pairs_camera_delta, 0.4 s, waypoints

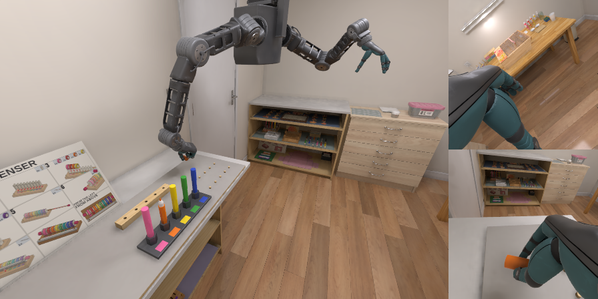R -200 43 1054, -24 67 71, 81 -26 52, 6, tips 15 31 124, 16 60 125, 7 44 67, -10 41 58. L 757 -409 1044, 1 90 43, -81 -24 53, 96, tips 15 12 123, 21 -106 124, 4 -106 125, -13 -107 122. Base. Camera 570, -1 -90 -43

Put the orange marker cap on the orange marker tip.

R: position x=-3 y=+5 z=-91 rotation rx=-16.4 ry=+17.1 rz=-2.1 grip=-6 thumb thumb_x=+4 thumb_y=+29 thumb_z=-13 index index_x=+6 index_y=-29 index_z=-14 middle middle_x=+0 middle_y=+0 middle_z=-3 ring ring_x=+0 ring_y=+1 ring_z=-1 | L: position x=+0 y=+0 z=+0 | base forward=+0 left=+0 turn_left=+0.0
